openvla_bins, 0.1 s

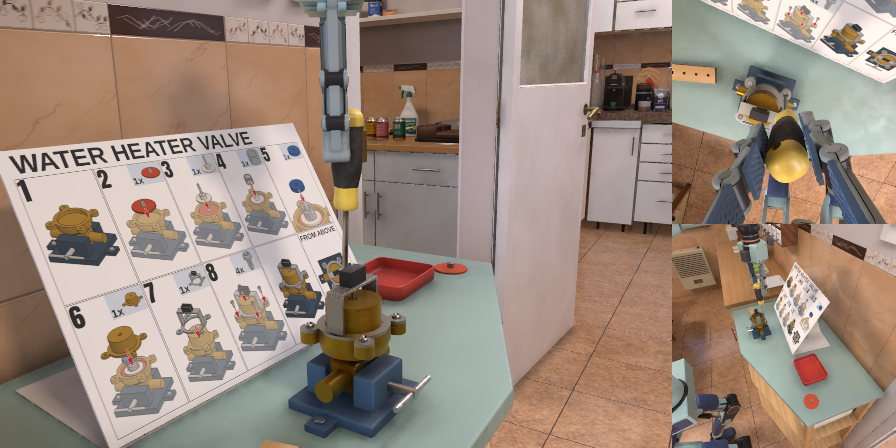R 0 -86 579, 3 97 23, 0 -23 97, 33. Base. Camera 1157, -3 -97 -23

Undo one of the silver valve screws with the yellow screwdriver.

128 128 127 127 86 118 43 128 128 128
